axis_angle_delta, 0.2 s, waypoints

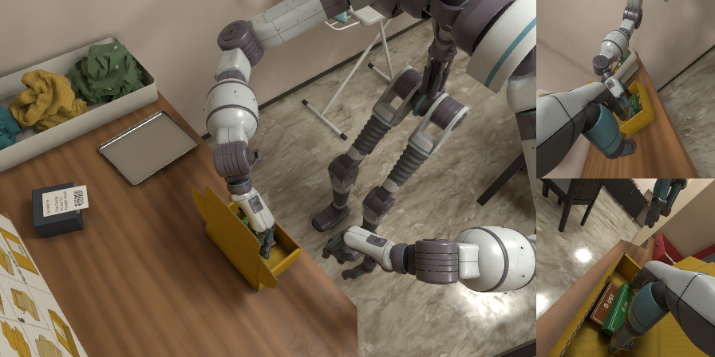R 710 29 829, 18 0 -98, -2 100 0, 80, tips 21 -11 153, 21 125 154, 9 55 90. L 629 255 944, 35 -16 -92, -13 97 -22, 28, tips 21 -25 153, 22 -91 154, 9 -55 93. Base. Camera 1103 406 1895, -43 -38 -82, -76 64 10

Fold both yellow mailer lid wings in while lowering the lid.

right position: 0.0 0.0 0.0; gripper: 7.9; thumb: 0.1 0.1 0.1; index: 0.0 0.2 0.0; middle: 0.0 0.0 0.3
left thumb: 0.0 0.0 0.0; index: 0.0 0.0 0.0; middle: 0.0 0.0 -0.1
base: 0.0 0.0 0.0
